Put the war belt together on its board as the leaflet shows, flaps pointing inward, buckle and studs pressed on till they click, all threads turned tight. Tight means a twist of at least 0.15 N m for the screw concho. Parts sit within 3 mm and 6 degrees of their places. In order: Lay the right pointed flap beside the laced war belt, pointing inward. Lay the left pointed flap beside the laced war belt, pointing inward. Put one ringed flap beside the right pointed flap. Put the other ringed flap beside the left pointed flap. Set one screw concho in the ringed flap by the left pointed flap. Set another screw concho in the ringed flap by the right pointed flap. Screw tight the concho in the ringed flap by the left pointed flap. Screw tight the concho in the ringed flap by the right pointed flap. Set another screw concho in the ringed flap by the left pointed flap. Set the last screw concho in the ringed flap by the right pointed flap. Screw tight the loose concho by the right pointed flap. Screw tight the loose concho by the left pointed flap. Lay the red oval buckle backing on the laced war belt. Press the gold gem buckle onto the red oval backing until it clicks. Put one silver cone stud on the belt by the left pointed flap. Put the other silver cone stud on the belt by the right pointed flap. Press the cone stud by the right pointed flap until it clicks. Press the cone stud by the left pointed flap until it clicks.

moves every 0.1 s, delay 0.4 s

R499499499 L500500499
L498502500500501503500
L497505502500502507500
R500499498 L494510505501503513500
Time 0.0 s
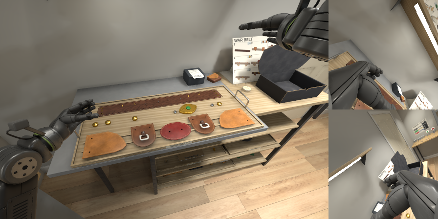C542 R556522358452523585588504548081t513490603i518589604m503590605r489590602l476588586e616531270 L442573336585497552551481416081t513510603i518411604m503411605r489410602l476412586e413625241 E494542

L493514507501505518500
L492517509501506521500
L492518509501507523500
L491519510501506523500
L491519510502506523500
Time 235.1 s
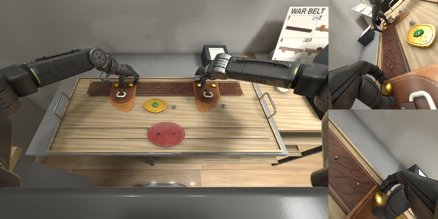C558 R539631370501600495471505595038t513514604i520565605m505565606r492534551l482534547e596560300 L456631371498600504416500446038t513486604i520435605m506435605r492466551l481466547e397562300 E500558

R499498500501454503500l500500501 L501498500502453497500l501500501e506513503
R499498499501453503500l500500501 L500497502502452497500l500500501
R499498499500453504500r500500502 L500498501502452498500l500500501
R499499499500453503500 L500498500501453498500l500500501
R499500498501456503500t500505500i500496500m500496500e461509520 L499500500499456499500t500495500i500505500m500505500l501501501e524512515
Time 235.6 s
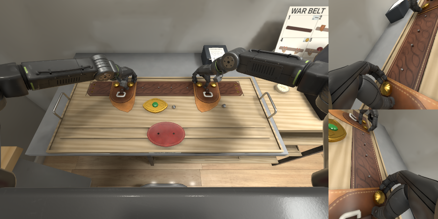C558 R539631370502600496415504553038t513514604i520565605m505564605r492534554l482533549e596563300 L457631370500600503471503404038t513486604i520435605m506435605r492466556l482467548e396560300 E500558

R498501498503463502500 L499501500497463500500
R499501498504473501500m500496500 L500502500495472500500t500495500i500505500m500505500
R499501498503484500500t500503500i500496500m500496500 Lt500496500i500505500m500505500
R500500498t500503500m500496500 L500501498t500496500i500505500m500505500
Rt500503500i500496500m500496500 L499500498499497501500t500496500i500505500m500505500
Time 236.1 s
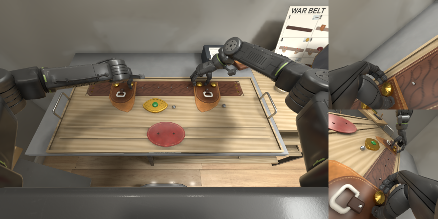C558 R539631370500600497400500499032t513517604i520562605m505561605r492534556l482533550e584569306 L456631370501600503527503404032t513483604i520439605m506439605r492466556l482467550e403565303 E500558

R500499498500504499500t500503500i500497500m500496500 L499500498500503500500t500496500i500505500m500501500
R500499498500514499500t499503500i500497500m500501500 L500500498500513500500t500496499i499502499m499503499r500500499
R501499498500523500500t499499500i500496500m500501500 L500500498500523500500t500490497i499504498m499505497r500500498l500499499e488494494
R500499498501528500500t500503499i499500500m500498499 L500500498500529500500t501485496i499507498m499508497r500500497l500500498
R500499498501531501500t502508498i499498499m500495498r500500498l500500499 L500499499500531500500i499508498
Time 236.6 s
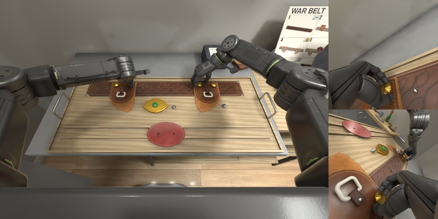C558 R539632370500600499401500486024t513521604i520557605m505557605r492534556l482533550e581569307 L456631370500600500540500408023t513479605i520444606m506443606r492466556l482467550e406566305 E500558

R500499499501531501500t502514497i498495499m500492498l500500498 L500499499500531500500t500487496r500500497l501500498
R500499499500531501500t502514497i499493499r500500497l501500498e519490490 L500499499500531500500l501500498
R500499499500531501500i499493498l501500498 L500499499501532499500i499508498r500500498
R500499498500531500500m499493498r499500498l501500498 L499499499501532499500r500500498l500500498
R500499498500532500500i499493498r499500498l500500498 L500499499500532499500e495489498
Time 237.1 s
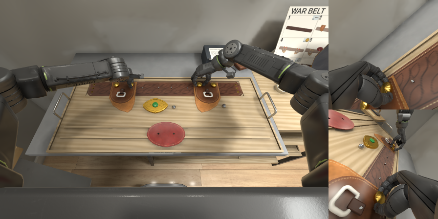C558 R539632370501600500403501523021t512522604i520557605m506556605r492534554l482533549e591568302 L457632370500600499504499400021t513477604i520444605m504444605r492466553l482467548e400564302 E500558

R500499499500532500500r500500498l500500498 L500499499500531500500r500500498l500500498
R500499499500531501500 L500499499500531500500
R499499498500531501500t501513496r500500498l500500498 L500499499500531500500
R499499498500531501500 L500499499500531499500t500487496r500499499l500499499
R499499498500531500500 L500499499501531499500
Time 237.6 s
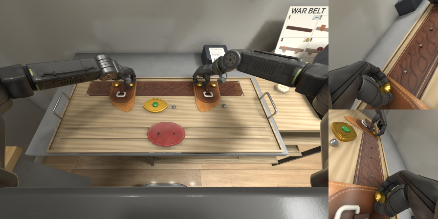C558 R539632370501600499422501563020t513523604i520556605m505555605r492534551l482533546e597561300 L457632370500600499459499409021t513477604i520445605m504444605r492467550l482467545e397560300 E500558

R499499499501532500500t500513496r500501498l500501499 L500499499501531499500
R500499499501532500500 L500499499501532499500
R500499499501532500500 L500499499501532499500t500486496m501506498r500499499l500499499
R500499499501532500500 L501499499501532499500
R500499500501532500500e488507508 L501499499501532500500
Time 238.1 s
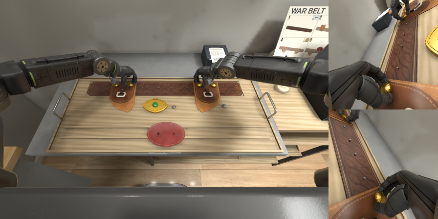C558 R539632370501600499456501590020t512523604i520556605m505555605r492534549l482533544e597558300 L456632370500600499425499434021t513478604i520445605m504445605r492466548l482466543e397561300 E500558

R500499499501532500500 L501499498500532500500
R500499499500532500500 L501499498500532500500r499499499
R500499499500532500500 L501499498500532500500
R500499499500531500500 L501499499500531500500
R500499499500527500500t503514496r500501499l500501499 L501499498500527500500e532501516
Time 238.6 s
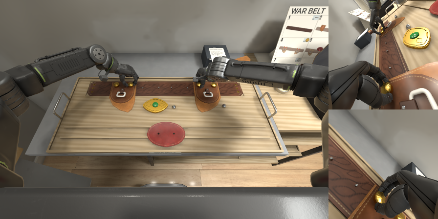C558 R539632370500600500500500600020t511523604i520556605m505555605r492535548l482534543e595561301 L456632371500600499404500474021t512478604i520445605m506445605r492465547l482465543e402568303 E500558

L501499498500518500500
R500499499500509500500
hold
hold
hold
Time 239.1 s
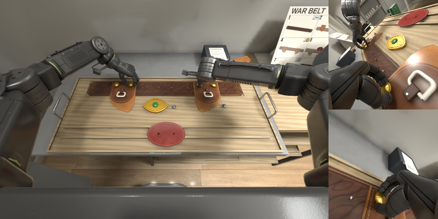C558 R539632370500600500540500592020t511522604i520555605m505555605r492535547l482535543e589564305 L457631370501600499401501515021t512478604i520445605m506445605r491464547l482465542e413569308 E500558

R500498499500499500500t502511497i499496499m500495498 L501498498501499500500t501488497i499505498m500505498
R501498499500497500500t501504499i500498499m500498499 L501498499501496501500t500495499i500502499m500502499
R501497499498490500500t500499500i500501500m500501500e502494500 L500497499503490501500t500501500i500499500m500499500
R501496499497482500500t500499500i500501500 L500496498505482500500t500501500i500499500
R501496499497472501500t500499500i500502500m500502500 L500496498505472499500t500501500i500498500m500498500
R501497499498463501500t500498500i500502500m500503500 L500497498503463498500t500502500i500497500m500497500
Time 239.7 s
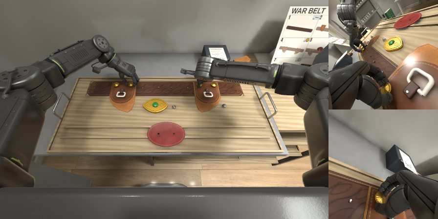C558 R539631370500600500541500591021t511522604i520555605m505555605r492535547l482535542e588564305 L456631370501600499401501516021t512479604i520445605m506445605r491464547l482465542e413569308 E500558

R500498499499457502500t500495500i500505500m500506500r500500501l500500501 L500498498501457498500t500504500i500494500m500494500r500500501l500500501e470488484
R500499499500454502500t501494500i500506500m500507500r500500503l500499503e516490490 L500499498501454498500t500505500i500493500m500493500r500500503l500501503
R501499499500454502500i500505500r500499503l501498503 L500499499501454498500r501503504l501502503
R501499499501454502500r500499505l500499503 L501498498501454497500r500501505l500501503
R501499499501454502500 L501498497500454496500r500500502
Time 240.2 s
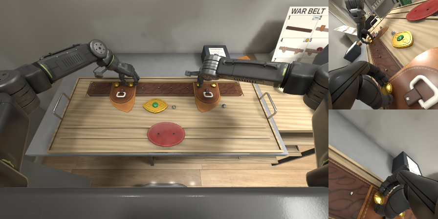C558 R539631370500600496508504600026t511520604i520558605m505558605r492535547l482535542e594561302 L456631371499600504402500482027t512481604i520442605m506442605r491464547l482465542e401567302 E500558

R501498500501454503500l500500502 L502498497500454496500r500500502l500500502
R501498501501454503500i500501500r500500502 L502499498500454496500r500500502
R500498501501454503500 L501498500501454497500
R499499500501453503500r500500502l500500501 L500498501502453497500r500500502l500500501
R499499498501453503500l500500501 L500498501502452498500r500500502l500500501
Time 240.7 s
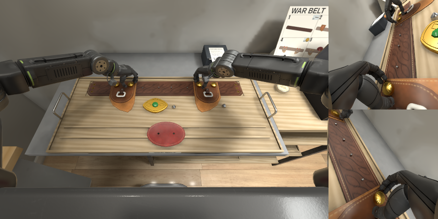C558 R539631370502600495446505584037t512514604i520564605m505564605r492534553l482533546e597558300 L456631370499600504433502426038t512486604i520436605m506436605r492466552l481466546e396558300 E500558

R499499498500453503500l500500501 L500498500502452498500l500500501e519515511
R499499498500454503500t501502500i500498500m501497500l501500502 L500499500501454498500t500497500i500502500m500503500l501500502
R499500498502460502500t501505500i500496500m501495500 L500500500498460499500t500495500i500504500m500505500
R499502498504468501500i500496500m500495500 L499502500495468500500i500504500
R499502497503480500500t500504500i500496500m500495500 L500502499495479501500t500496500i500504500m500505500
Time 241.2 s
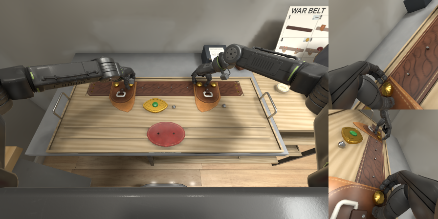C558 R539631370501600496404502527038t512514604i520565605m505564605r492534555l482533548e591567303 L457631370501600504499504400038t512486604i520436605m506436605r492466555l482467548e398564301 E500558

R499501498502489500500t500503500i500496500m500495500 Lt500496500i500504500m500505500
R500500498t500503500i500496500m500495500 Li500504500m500505500
R500499498500500500500t500503500i500496500m499500500 L500500498500500500500t500496500i500504500m499500500
R501499498500510500500t500503500i500496500m500501499e509496497 L500500498500509500500t500496500i500504500e496496499
R501499498500520500500t500499500i500496500 L500500498500519500500t500498500i499500500m500503499
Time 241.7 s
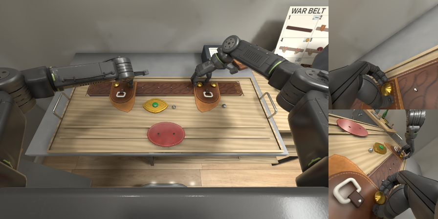C558 R539631370500600499401500487028t513519604i520560605m505558605r492534555l483533550e581570307 L457631370501600500538500408027t512481604i520441605m506441605r492466555l482467550e406567305 E500558

R501499498500527500500t500502500i500499500m500496499 L500499499500527500500t501493498i499503499m500507498r500500498l500500499
R500499499500530500500t500507498i499497499m500494499r500500498l500500499 L499499499500530500500t501491498i499504499m500508498l500500498
R500499499501532500500t501513497i499494498m500491498l500500498 L500499499500531499500t500490497i499506498r500500497
R501499499501532500500t501513496r500500497 L500499499500532499500t499489497m500507498l501500498
R501499499501532501500t501513496i499493498m499491497l500500498 L500499499500532499500t499487496i499506498m500508497r500500498l501500498e488490493
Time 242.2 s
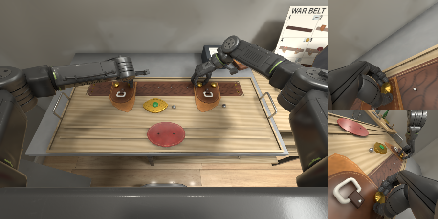C558 R539631370500600499400500497024t513521604i520556606m505558605r492534555l483533550e586568305 L457631370500600500529500404023t513478605i520443605m505442605r492466555l482467550e403565304 E500558

R501499499500532501500m499491497r500500498l500500498 L500499499501532500500r500500498
R501499499500532500500r500500498e511482495 L500499499501531500500t498488496r500500498l500500498
R501499499500532500500t500512497r500500498l500500498 L500499499500531500500r500500498l500500498
R501499499501532500500 L500499499500531499500t498490497i500504499m500506498r500500498
R501499499501531501500r499500498l500501498 L500499499500531499500t498489497i500505499m500507498r500500498l500500498
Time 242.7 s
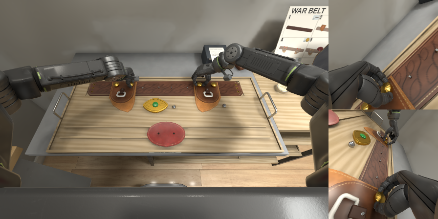C558 R539631370501600500409501540020t513523604i521556605m505557605r492534552l482533547e595565300 L457631371500600499485499401020t514477604i520444605m505444605r492466552l483467547e398562301 E500558

R501499499501531501500 L500499499501531499500t498488497m500508497r500499498
R501499499500531501500r500500498l500501498 L500499500501531500500l500499499
R500499499500531500500 L500499500500531500500
R500499499500532500500e496502503 L500499500500532500500
R501499499501532500500t499512497r500501499l500501499 L500498499500532499500r499499499l500499499
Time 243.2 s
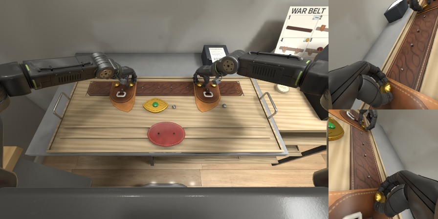C558 R539632370501600499435501576020t514523604i521555605m505556605r492534549l482534545e598558300 L457632370500600499443499418020t513477604i520444605m505444605r492466549l482467544e397559300 E500558

R501499499501532500500 L500499499500532499500
R501499499501532500500 L501499499500532499500
R501499499501532500500 L501499499500532499500
R501499499500532499500r499501499 L501499499500532499500e525509512
R501499499500532499500t499510497i499495499m500492497 L501499499500531499500
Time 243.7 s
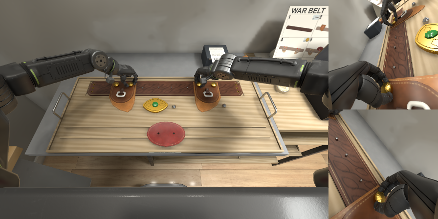C558 R539631370500600499474501597020t513523604i521556605m505556605r492535548l482535543e596558300 L456631371499600499414499450020t513477604i520445605m505444605r492465548l482465543e399565301 E500558

R501499499500531499500t498508498i499496499m500493498 L501499499500531500500
R501499499501529500500t499506498i499497499m500495498 L501499499500530500500t497491497i499504499m500505498
R501499499500520500500t500502500i500499500m500498500 L501498499500521500500t499497499i500501499m500502499
R501498499500509500500t501500500i500501500m500501500 L501498499500509500500t500501500i500499500m500499500
R501497499498495500500t500499500m500501500 L501497498502495500500t500501500i500499500m500499500
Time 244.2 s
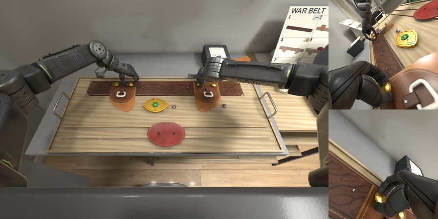C558 R539631370500600499519501598020t513523604i521556605m505556605r491536547l482535543e591562304 L457632371500600500400500492020t514477604i520445605m505444605r491465547l482465543e408569306 E500558

R500496499497484500500t500499500i500502500m500502500e507492497 L501496497504484500500t499502500i500498500m500498500
R500496499497472500500t499499500i500503500m500503500e512491494 L500496497504472500500t499502500i500498500m500497500e467493483
R500497498498463501500t499495500i500506500m500506500r500500501l500500501e517491490 L500497497503463499500t499505500i500494500m500494500r500500501l500501501e467490484
R500498498499457502500t499494500i499506500m500506500r500499503l500498502 L500498497501458498500t499506500m500494500r500502503
R501499499500454502500r500498506l501498505 L501499498501455497500i499495500r500501505l500502504
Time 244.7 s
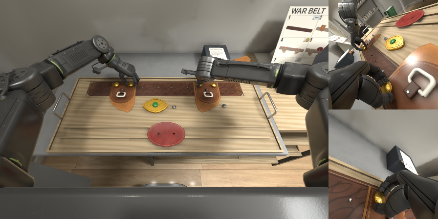C558 R539631370500600498536501593024t514520604i521557605m505557606r491536547l481535543e589562304 L456631371500600501400500510024t514479604i521443605m505443605r491465547l482465543e410569306 E500558

R501499499500453502500i499502500r500500504l500499503 L501499498500454497500r500501503
R500499499501453503500i500501500r500500502l501498503e506491497 L501499498500454497500r500500502
R500499500501454503500r500500502l501499503 L501498497500454497500r500500502l501501502
R501498501501454503500 L502498497500454496500l501501502
R501497501501454503500 L502498498501454496500
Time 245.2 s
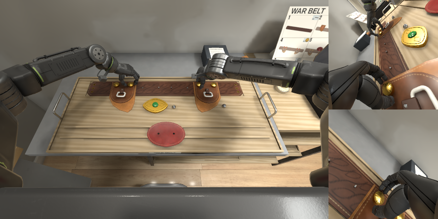C558 R539631370501600495482505598036t513515604i520564605m505564606r491534551l482534546e596559300 L456631371499600504410501457037t513485604i520436605m505436605r491466551l481467545e397564300 E500558

R500498501501454503500r500500502 L501498500502453497500r500500502
R499498500501454503500l500500501 L500498501502453498500l500500501e509513505
R498499499501453504500 L500498501502452498500r500500502
R499499498501453504500 L500498501501453498500
R499499498501454503500t500503500i500497500m500496500 L500499500501454498500t500497500i500502500m500503500l500499501
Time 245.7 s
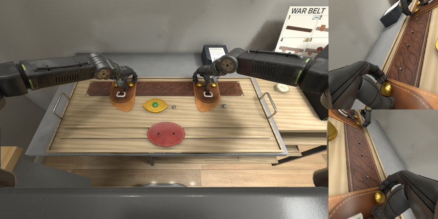C558 R539631370502600495426505567038t513514604i520564605m505564606r491534554l482532549e596561300 L456631370500600503454502411038t513486604i520436605m505435605r491466553l482468548e395561299 E500558

R499500498502460502500t500505500i500495500m500494500 L500501500498460499500t500495500i500504500m500505500
R499502498504468501500t500505500 L499503499495467500500m500505500e525503515
R499502498503480500500t500505500i500495500m500494500 L499502499495479501500t500496500i500504500m500505500
Rt500504500i500495500m500494500 Lt500496500i500504500m500505500
R500500498501496499500t500504500i500495500m500494500 Lm500505500
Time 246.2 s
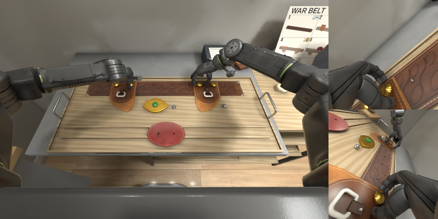C558 R539631370500600496400500508035t513515605i520563605m505562606r491534555l482532550e585569305 L457630371501600504518504402036t513485604i520436605m505437605r491466555l482468550e402566303 E500558

R500499498t500504500i500497500m500500499 Lt500496500i500503500m500505500
Rt500501500i500499500m500498499 Lt500501500i500503501m500500499
Rt500506498i499497499m500495498l500500499 Li500503501
Rt501512496i499494498m500492497r500500498l501500498 Li500505500m500499500
R500499498500502500500t501515496i499492498m500490497 L501500498500501500500t500495499i500502499m500503500
